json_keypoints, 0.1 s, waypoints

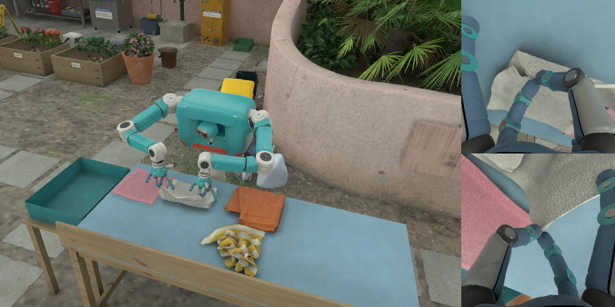R 486 -150 924, 1 1 -100, 100 -2 1, 0, tips 0 -4 122, 75 0 122, 0 8 123, -78 0 121. L 474 91 921, 1 -4 -100, 99 -16 2, 0, tips 0 6 121, 75 0 122, 0 -7 120, -76 0 122. Base. Camera 1790 622 2095, -81 -24 -54, -32 95 5
{"right": {"points": [485.2, -151.5, 1044.0, 476.3, -149.9, 924.0, 496.3, -150.3, 924.1], "thumb": [0.0, -4.0, 122.0], "index": [75.1, 0.0, 122.1], "middle": [0.0, 7.7, 122.7], "ring": [-78.3, 0.0, 121.1]}, "left": {"points": [473.0, 95.4, 1040.7, 484.3, 89.4, 920.9, 464.5, 92.6, 920.6], "thumb": [0.0, 6.1, 120.6], "index": [75.5, 0.0, 121.8], "middle": [0.0, -7.1, 120.1], "ring": [-76.0, 0.0, 121.7]}, "base": [0.0, 0.0, 0.000]}

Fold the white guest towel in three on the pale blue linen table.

{"right": {"points": [462.8, -152.8, 1052.4, 453.2, -151.2, 932.4, 473.2, -151.6, 932.5], "thumb": [0.0, 16.7, 105.8], "index": [75.1, 0.0, 122.0], "middle": [0.0, -23.9, 95.9], "ring": [-78.2, 0.0, 121.2]}, "left": {"points": [448.1, 94.8, 1049.5, 460.1, 88.4, 929.8, 440.5, 92.0, 929.3], "thumb": [0.0, -10.8, 108.4], "index": [76.6, 0.0, 121.9], "middle": [0.0, 18.3, 100.0], "ring": [-76.2, 0.0, 121.7]}}
